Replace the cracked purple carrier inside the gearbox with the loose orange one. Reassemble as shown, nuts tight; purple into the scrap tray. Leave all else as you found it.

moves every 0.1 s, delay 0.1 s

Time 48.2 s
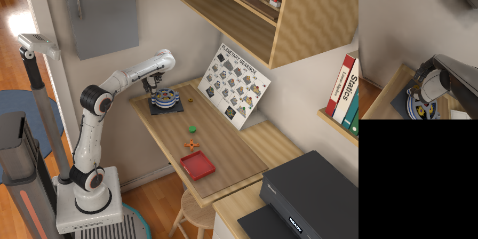C541 R467783626500600499454501589034t526536677i533591678m509592678r486557594l470555585e422713518

R515501480501503500500
R486498472501504499500
R463498479501504499500
R466499498500503499500i500491498
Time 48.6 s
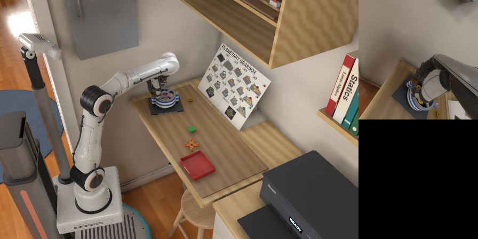C541 R469784620500600500459500591033t521541677i534597679m508595678r486557594l470555585e422713515

R484500518499503500500
R516500525499504500500i501500500
R537499516500504501500i500501500
R534499495501504500500
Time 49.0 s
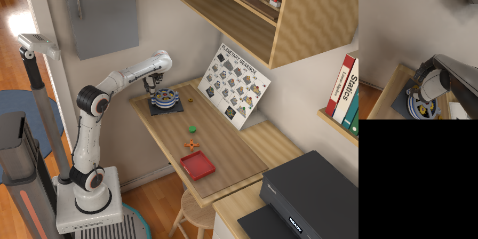C541 R467783626500600499465501594036t528534678i534591678m509592678r486557594l470555585e419712515

R513500478501503500500t495507498
R481498475501503499500t499501499
R461498485501504499500i500499500
R465499503500504500500t501499500i500492499
